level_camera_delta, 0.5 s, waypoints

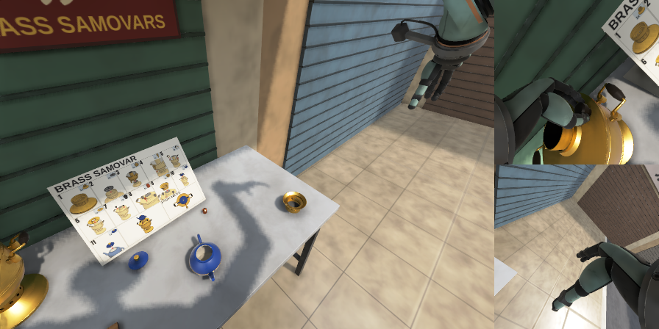R 389 159 430, 0 100 1, 81 -1 59, 81, tips 13 -10 103, 18 89 104, 3 90 105. L -625 446 239, 1 100 -1, 67 -1 -75, 18, tips 13 -24 104, 21 -53 105, 6 -55 105. Base. Camera 690, 1 63 78, 100 -1 0

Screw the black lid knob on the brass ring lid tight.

R500501501500500500500t500500500 L497499501501612500485t502484495i498508497m499507497 B500500500
